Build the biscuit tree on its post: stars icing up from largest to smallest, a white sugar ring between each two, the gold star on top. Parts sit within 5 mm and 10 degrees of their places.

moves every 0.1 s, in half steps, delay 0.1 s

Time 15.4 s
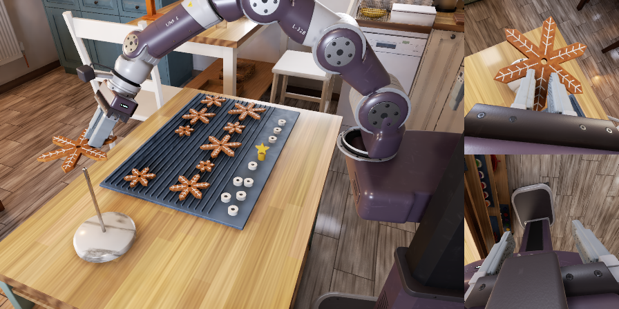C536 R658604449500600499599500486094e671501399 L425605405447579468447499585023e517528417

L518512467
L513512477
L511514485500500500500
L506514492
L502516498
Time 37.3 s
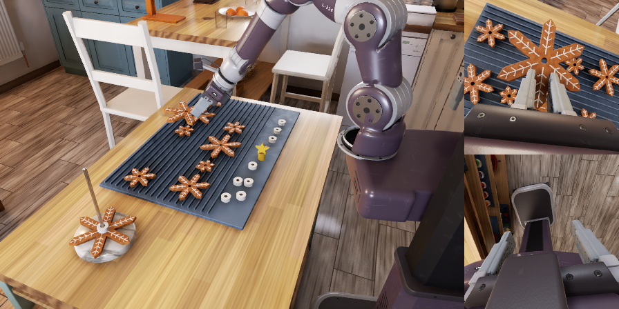C536 R658604449500600499599500486094e671500399 L470625478439579509515500599022e539525443

L437458406500470502500
L439458405498470502500
L439456405498470502500
L439458407500470500500
L437460406500470500500
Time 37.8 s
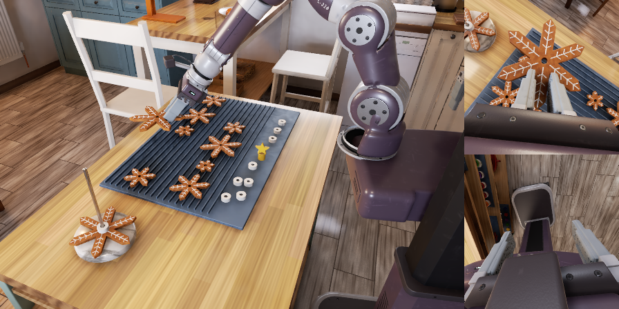C536 R658604449500600499599500486094e671500399 L453615454439579493489500599022e532520434

L437464404500470502500
L439470405500472502500
L437474402498472502500
L437480402498472502500
L435486404500472502500
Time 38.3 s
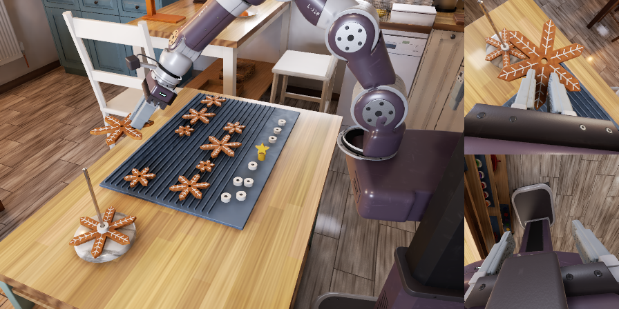C536 R658604449500600499599500486094e671500399 L437608430443579478464500593022e523523426

L439490409500476502500
L450494421500480502500
L463494442498484502500
L482496467
L495496490
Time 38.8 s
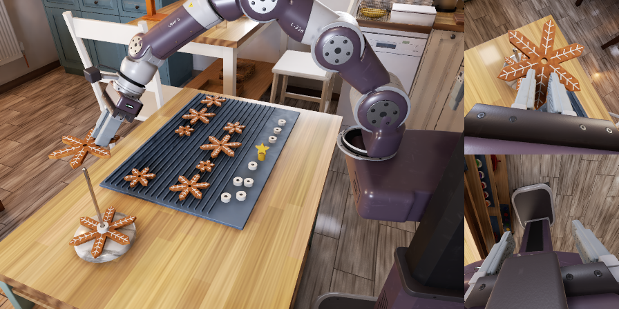C536 R658604449500600499599500486094e671500399 L424607410448579468447500585022e515530421

hold
L502496500
L502498498
L507498488
L511500477
